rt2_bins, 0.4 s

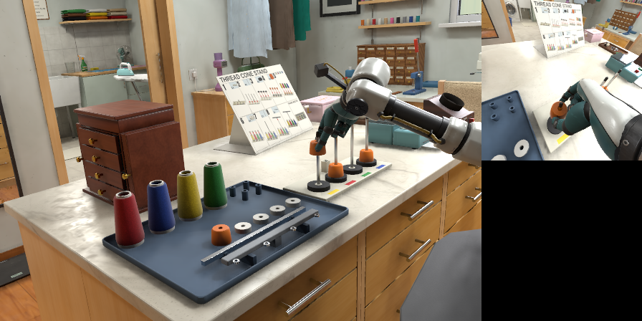R 518 -478 131, 41 23 -89, 48 -88 0, 20, tips 15 22 124, 16 69 125, 7 45 62, -10 43 56, -22 42 51. Base. Camera 65 473 416, 56 -77 -29, -82 -57 -7

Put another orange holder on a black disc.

0 128 128 74 128 128 128 242 128 128 128 128 128 128 128 128 128 128 128 128 128 128 128 128 128 128
